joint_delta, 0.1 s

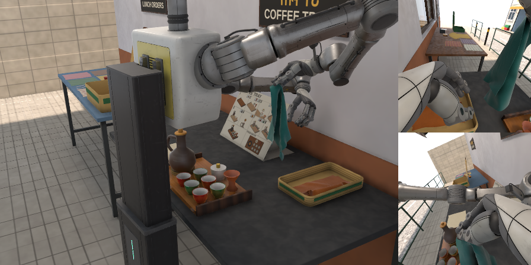R joints 104 60 -126 114 14 42 121, 446 -38 466, -73 36 -58, 44 90 0, 0, tips 18 45 135, 26 52 135, 6 51 136, -11 51 132. L joints 58 14 -39 41 -83 100 131, 573 -16 281, -65 2 -76, 3 100 0, 30, tips 15 -28 134, 25 -74 135, 7 -74 135, -11 -75 131. Torso joints 914. Base. Camera -575 -1086 828, 50 79 -36, 83 -55 -4

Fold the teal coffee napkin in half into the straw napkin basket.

R489542518550527417504500t503520493i497491496m500494497r500500500 L494502507520504488533500t500500500i500500500m500499500 B500500500
